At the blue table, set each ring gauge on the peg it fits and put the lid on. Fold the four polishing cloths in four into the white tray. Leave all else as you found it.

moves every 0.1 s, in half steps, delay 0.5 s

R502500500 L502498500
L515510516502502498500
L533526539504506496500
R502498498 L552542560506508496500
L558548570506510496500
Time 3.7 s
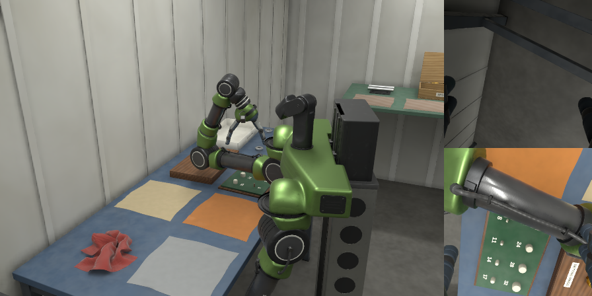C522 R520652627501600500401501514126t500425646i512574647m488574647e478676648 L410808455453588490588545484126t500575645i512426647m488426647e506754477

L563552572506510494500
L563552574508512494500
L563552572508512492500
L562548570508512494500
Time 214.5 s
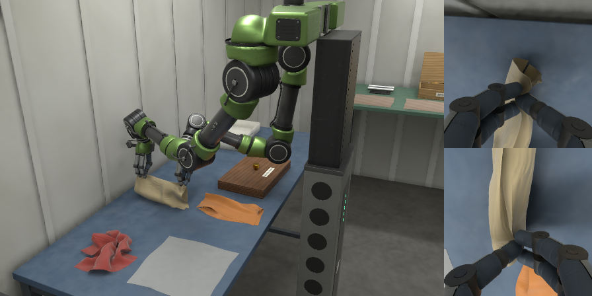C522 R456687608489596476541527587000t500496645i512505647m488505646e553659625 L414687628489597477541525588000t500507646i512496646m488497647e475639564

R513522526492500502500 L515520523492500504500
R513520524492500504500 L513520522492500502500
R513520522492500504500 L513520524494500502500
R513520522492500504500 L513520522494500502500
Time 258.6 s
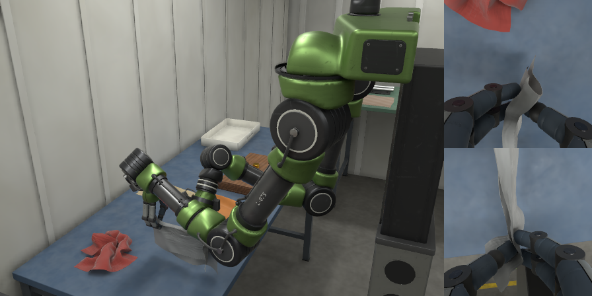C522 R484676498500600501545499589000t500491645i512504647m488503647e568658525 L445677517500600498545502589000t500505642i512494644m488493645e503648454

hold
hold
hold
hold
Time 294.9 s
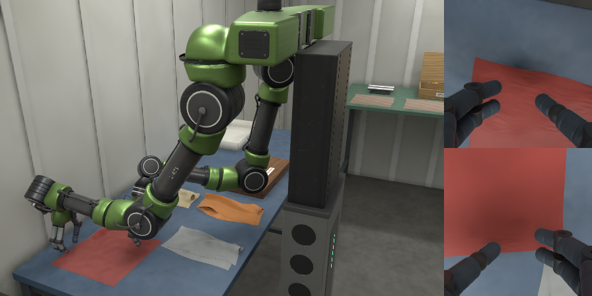C522 R430699531501600502543498590037t500472646i512526647m488526647e521658562 L371699524499600499535502594037t500528645i512474647m488474647e448647480

R487492480t500491500i500509500m500509500 L517492521500504500500t500509500i500492500m500492500
R487494478t500497500i500503500m500503500 L517494519500504500500t500503500i500496500m500496500
R489494480t500491500i500509500m500509500 L517494519500504500500t500508500i500491500m500491500
R487494480t500497500i500504500m500504500 L517494519500504500500t500503500i500496500m500496500
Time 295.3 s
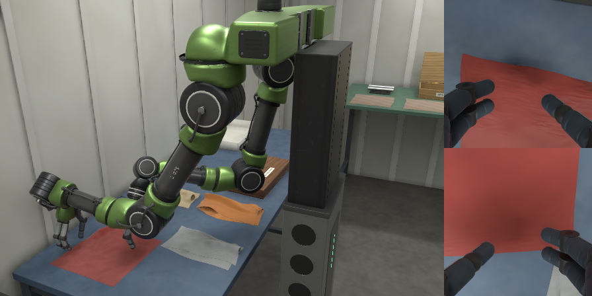C522 R427698527501600502543498590050t500466646i512533647m488533647e518657561 L374698528499600499538502593051t500534645i512467647m488467647e449647481

R487492480t500491500i500509500m500509500 L517492521500504500500t500509500i500491500m500492500
R487492480t500496500i500504500m500504500 L517492521500504500500t500504500i500496500m500497500
R489492480t500491500i500509500m500509500 L517492521500504500500t500509500i500491500m500492500
R489492480 L517494519500504500500t500506500i500494500
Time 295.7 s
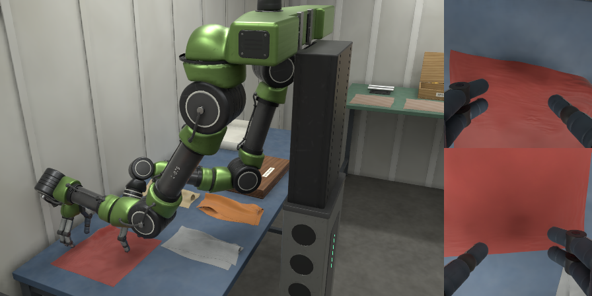C522 R425697524501600502543498590064t500459646i512540647m488540647e515656559 L377697531499600499540502592064t500541645i512460647m488460647e450647483

R494496486 L512496514
Ri500502499
hold
Lm500499500
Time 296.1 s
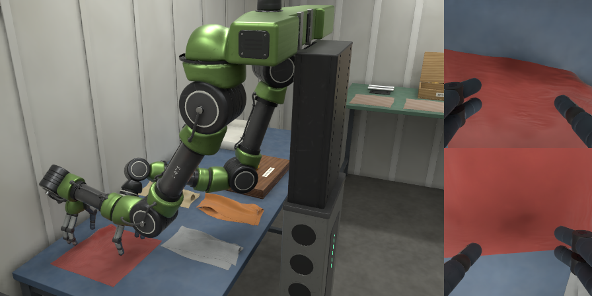C522 R422696520501600502543498590079t500451646i512547647m488547647e512655558 L379696535499600499542502591079t500549645i512453647m488453647e451648484

hold
hold
hold
R502512500 L502510500
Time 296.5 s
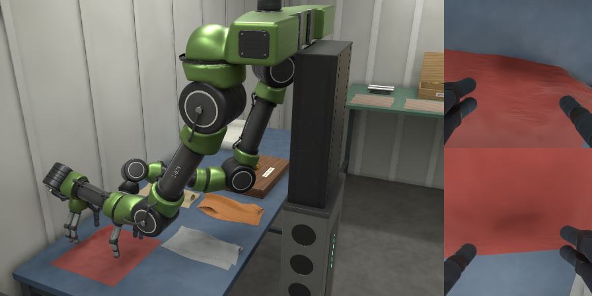C522 R421695518501600502543498590090t500446646i512553646m488553647e510655557 L381695537499600499543502590089t500554646i512447647m488448647e452648485

R502526500 L504524498
R502536500 L504534498
R504536500 L504536496
R504532500 L504532498
R504530500 L504528498
R502524500 L504522498
R502518500 L502518500
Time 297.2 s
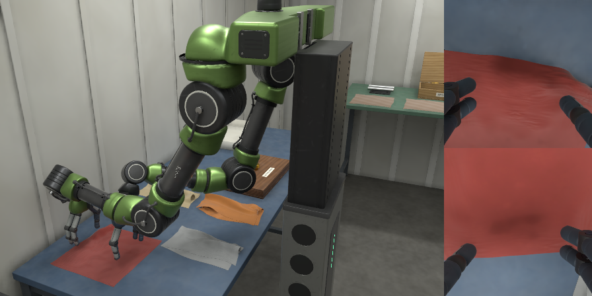C522 R421698518501600502543498590090t500446646i512553646m488553647e510655557 L381698537499600499543502590090t500554646i512447647m488447647e452648485

R502514500 L502514500
R502512500 L502512500
hold
hold
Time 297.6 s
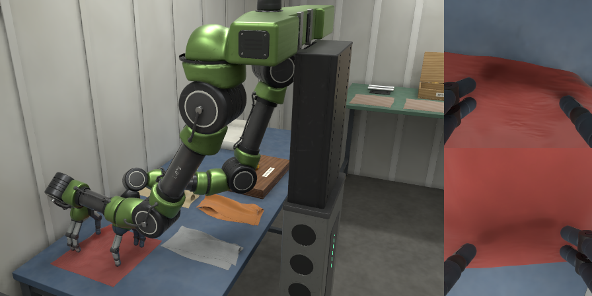C522 R421704518501600502543498590090t500446646i512553646m488553647e511655557 L381704536499600498543502590090t500554646i512447647m488447647e452648484

hold
Rt500504500i500494501m500496500 Lt500495500i500504500m500504500
hold
Rt500504500i500495500 Lt500495500m500504500
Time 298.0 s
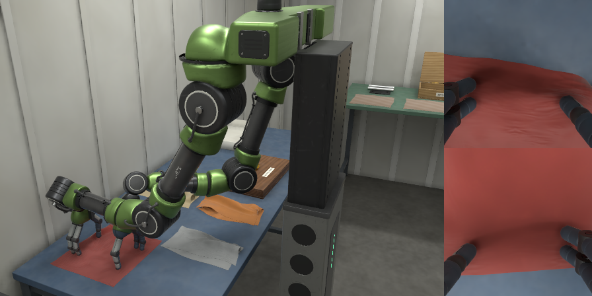C522 R421707518501600502543498590090t500446646i512553646m488553647e511655557 L381706536499600499543502590090t500554645i512447647m488447647e452648484

Rt500505500i500496500m500496500 Lt500494500i500505500m500505500
Ri500496500m500496500 Lt500494500
Rt500505500i500495500m500496500 Lt500494500i500505500m500505500
Rt500505500m500496500 Lt500494500i500505500m500505500
Rt500505500i500495500m500496500 Lt500494500i500505500m500505500
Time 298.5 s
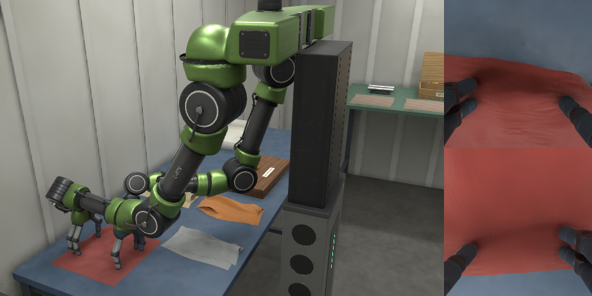C522 R421707518501600501543498590086t500448646i512550647m488551647e511655557 L381706536499600499543501590086t500552645i512449647m488449647e452648484

Rt500505500i500495500m500496500 Lt500494500i500505500m500505500
Rt500505500i500495500m500495500 Lt500494500i500505500m500505500
Rt500505500i500495500m500495500 Li500505500m500505500
Rt500505500i500495500m500495500 Lt500495500i500505500m500505500
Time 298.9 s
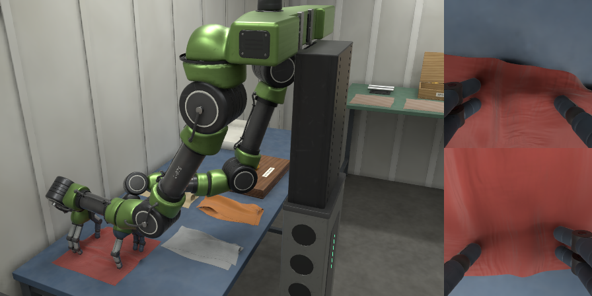C522 R421707518501600502543498590078t500452646i512545647m488547647e511655557 L381706536499600499543502590077t500547645i512453647m488453647e452648484

Rt500505500i500495500m500495500 Lt500495500i500505500m500505500
Rt500505500i500495500m500495500 Lt500495500i500505500m500505500
Rt500505500i500495500m500495500 Lt500495500i500505500m500505500
Rt500505500i500495500m500495500 Lt500495500i500505500m500505500
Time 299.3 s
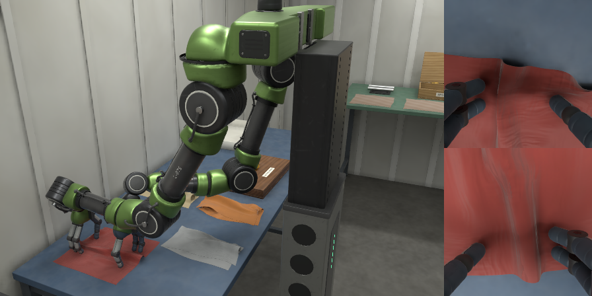C522 R421707518501600501543498590068t500456645i512540647m488543647e511655557 L381706536499600499543502590067t500542645i512458647m488458647e452648484

Rt500505500i500495500m500495500 Li500505500m500505500
Rt500505500i500494500m500495500 Lt500496500i500505500m500505500
Rt500505500i500494500m500495500 Lt500495500i500505500m500505500
Rt500505500i500494500m500494500 Li500505500m500505500
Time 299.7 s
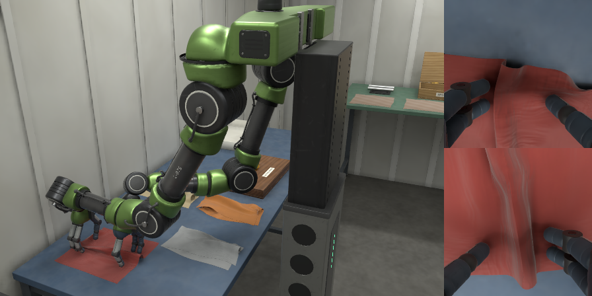C522 R421707518501600501543498590058t500461645i512535647m488537647e511655557 L381706536499600499543502590058t500538645i512463647m488463647e452648484

Rt500505500i500494500m500494500 Lt500496500i500505500m500505500
Rt500505500i500494500m500494500 Lt500496500i500505500m500505500
Rt500505500i500494500m500494500 Lt500496500i500505500m500505500
Rt500505500i500494500m500494500 Lt500496500i500505500m500505500
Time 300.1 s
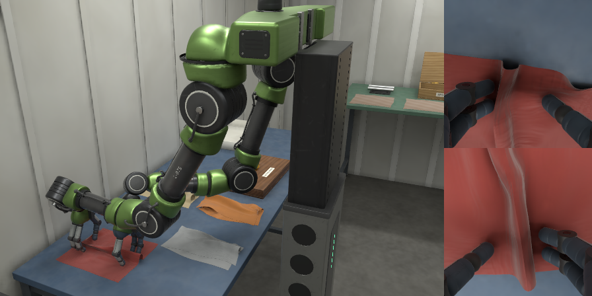C522 R421707518501600502543498590048t500466645i512530647m488532647e511655557 L381706536499600499543502590049t500534645i512468647m488468647e452648484

Rt500505500i500494500m500494500 Lt500496500i500505500m500505500
Rt500505500i500494500m500494500 Lt500496500i500505500m500505500
Rt500505500i500494500m500494500 Lt500496500i500505500m500505500
Rt500505500i500494500m500494500 Lt500496500i500505500m500505500
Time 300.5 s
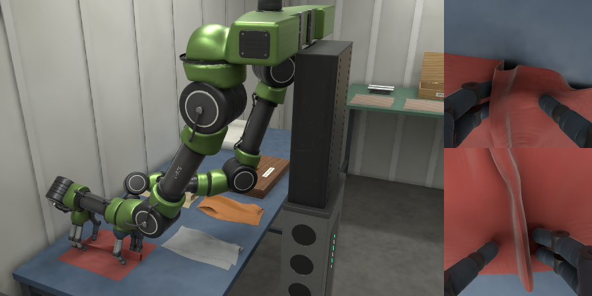C522 R421707518501600501543498590036t500471646i512523647m488526647e511655557 L381706537499600499543502590040t500530645i512473647m488473647e452648484

Rt500505500i500494500m500494500 Lt500496500i500505500m500505500
Rt500505500i500494500m500494500 Lt500496500i500504500m500505500
Rt500505500i500494500m500494500 Lt500496500i500504500m500505500
Rt500505500i500494500m500494500 Lt500496500i500504500m500505500
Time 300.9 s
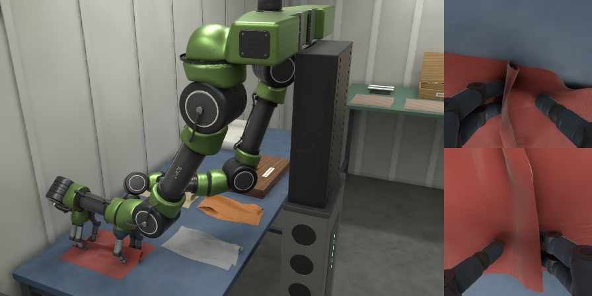C522 R421707518501600502543498590024t500476645i512516647m488519647e511655557 L381706537499600499543502590031t500527645i512478646m488479646e452648484

Rt500505500i500494500m500494500 Lt500496500i500504500m500505500
Rt500505500i500494500m500494500 Lt500496500i500504500m500505500
Rt500505500m500494500 Lt500496500i500504500m500505500
Rt500506500m500495500 Lt500496500i500504500m500505500
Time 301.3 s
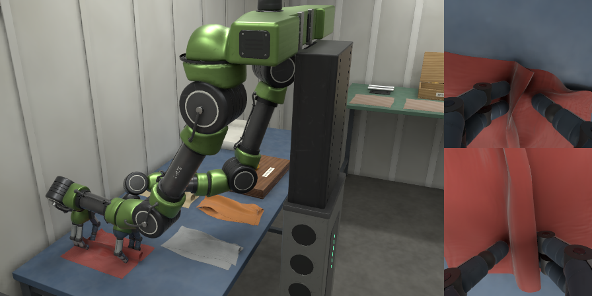C522 R421707518501600502543498590012t500482645i512510647m488512647e511655557 L381706537499600499543502590022t500523645i512484646m488484646e452648484

Rt500505498i500495498m500496498 Lt500496500i500504500m500505500
Rt500514494i500488495m500489495 Lt500496500i500504500m500505500
Rt500521489i500482491m500483491 Lt500496500i500504500m500505500
Rt500524487i500480489m500481490 Lt500496500i500505500m500505500
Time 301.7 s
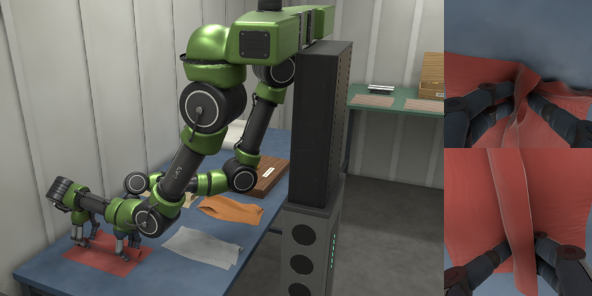C522 R421706518501600502543498590000t500487646i512503647m488505647e511655557 L381706537499600499543502590013t500519645i512488646m488490646e452648484

Ri500481490 Lt500496500
Rt500523488 Lt500495500i500505500
Lt500499500i500503500m500501500
Lt500491497i500507497m500508497
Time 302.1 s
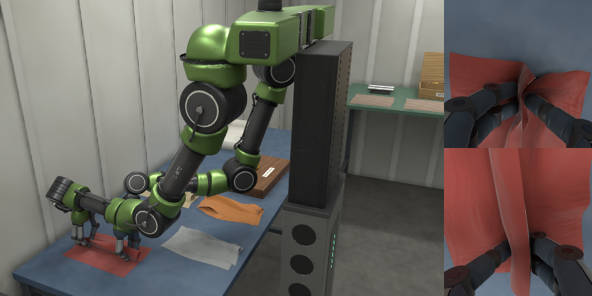C522 R421706518501600502543498590000t500488646i512503648m488504647e511655557 L381706536499600499543502590004t500515645i512492646m488495646e452648484

Lt500483492i500514493m500514493
Lt500477488i500518490m500519490
hold
hold
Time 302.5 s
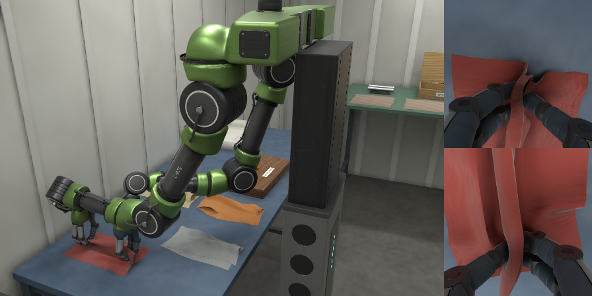C522 R421706518501600502543498590000t500489645i512502647m488502647e511655557 L381706536499600499543502590000t500513646i512495648m488497647e452648484

R504488504 L504490504i500517491
R504476508 L504478508
R504464512 L504464512
R504458512 L504458514
R506458514 L504458514
R506458514 L505460516
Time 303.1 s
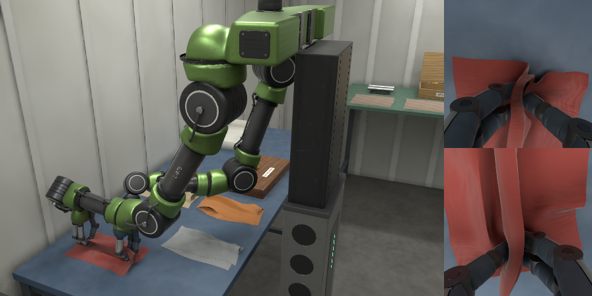C522 R421706518501600502543498590000t500489645i512502647m488502647e511655557 L381706537499600499544502590000t500513646i512496647m488498647e452648484

R505460518 L505460518
R507462520 L505462520
R507462522 L507462522
R507462522 L509462524
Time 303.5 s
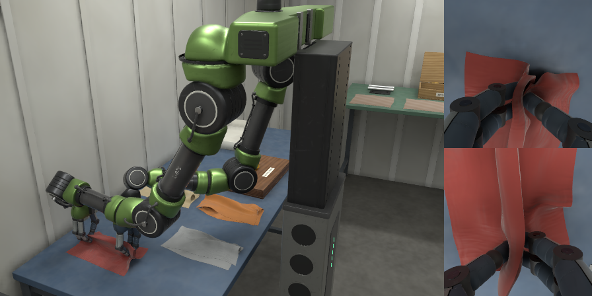C522 R421702519501600502543498590000t500489645i512502647m488502647e511655557 L382702538499600499543502590000t500513646i512496647m488498647e452648485

R507464524 L509462526
R507464524 L507462526
R509464526 L507464524
R509466526 L507464526
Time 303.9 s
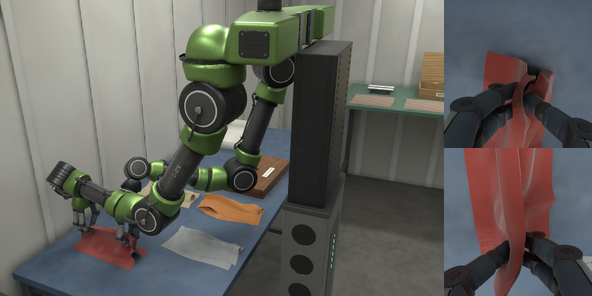C522 R422695522501600502543498590000t500489645i512502647m488502647e511655558 L382695541499600499543502590000t500513646i512496647m488498647e452647486

R509468526 L507466526
R509470526 L507468528
R509472526 L505472528
R509472526 L507472528
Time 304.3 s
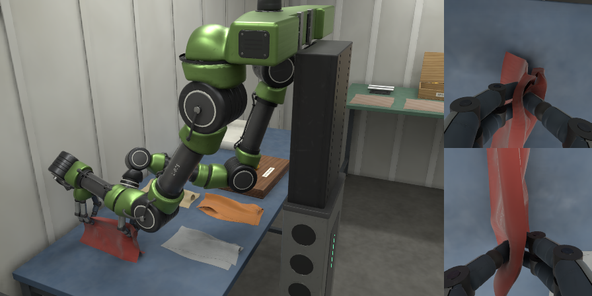C522 R423689526501600501543498590000t500489645i512502647m488502647e511655559 L383689545499600499543502590000t500513646i512496647m488498647e451646488

R509474526 L507474528
R509474526 L507474528
R509474528 L505474528
R509474526 L505474526
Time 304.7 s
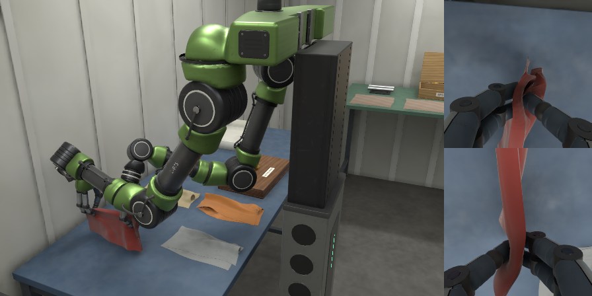C522 R424683531501600502543498590000t500489645i512502647m488502647e511655560 L384683549499600498543502590000t500513646i512496647m488498647e450645491

R509482518 L505482518
L502490510
hold
R502498498500500500500
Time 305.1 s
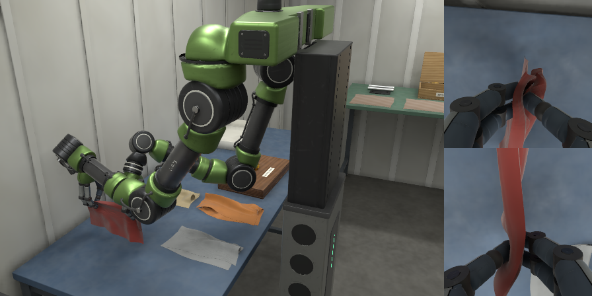C522 R425678535501600501543498590000t500489645i512502647m488502647e511655561 L385678554499600498543502590000t500513646i512496647m488498647e449643494

hold
hold
hold
hold
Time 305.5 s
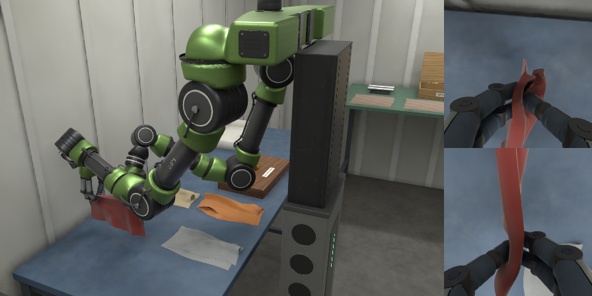C522 R426675539501600502543498590000t500489645i512502647m488502647e511655562 L386675558499600498543502590000t500513646i512496647m488498647e448642496

hold
hold
hold
hold
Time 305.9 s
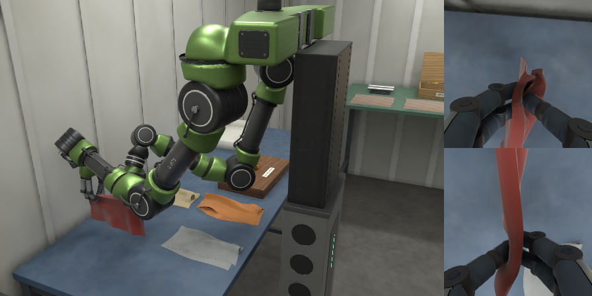C522 R426675539501600502544498590000t500489645i512502647m488502647e511655562 L386675558499600498543502590000t500513646i512496647m488498647e447642496

hold
R504512500494500504500 L502510500494500504500
R506522502488500506500 L504520502490500506500
R508532506484500509500 L506530506484500509500
